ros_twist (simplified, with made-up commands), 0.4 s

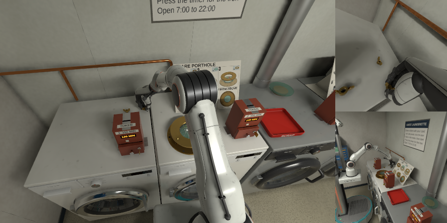R 764 223 871, 0 0 -100, 71 70 0, 13, tips 21 48 176, 34 81 178, 9 83 178, -15 61 80, -31 59 72. Base. Head -6 46. Camera 23 149 1587, 69 -7 -72, -10 -99 0

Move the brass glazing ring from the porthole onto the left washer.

twist: {linear: {x: 0.007, y: -0.003, z: 0.080}, angular: {x: -0.03, y: -0.08, z: -0.31}}
gripper: {position: 0.041}
thumb: {thumb_x: 0.000, thumb_y: -0.036, thumb_z: 0.000}
index: {index_x: 0.000, index_y: 0.042, index_z: 0.000}
middle: {middle_x: 0.000, middle_y: 0.037, middle_z: 0.000}
ring: {ring_x: 0.001, ring_y: -0.006, ring_z: 0.014}
little: {little_x: 0.001, little_y: -0.007, little_z: 0.020}
cmd_vel: {linear: {x: 0.000, y: 0.000}, angular: {z: 0.000}}
head: {pan: 0.00, tilt: 0.00}
